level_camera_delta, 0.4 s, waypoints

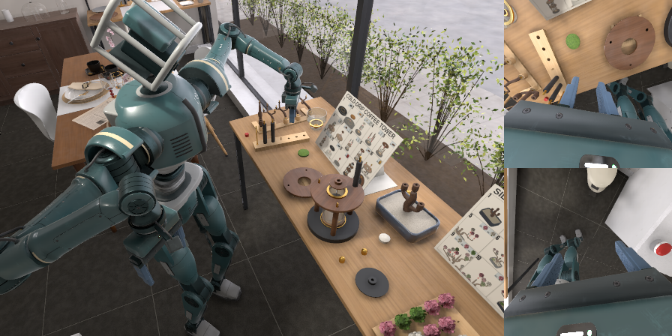R -234 622 418, 0 100 0, -51 0 -86, 97. L 124 794 1232, 1 100 1, -25 1 -97, 34. Base. Camera 1053, -4 66 75, 100 7 0

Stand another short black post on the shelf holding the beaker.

L425540636500500500500 B500500500
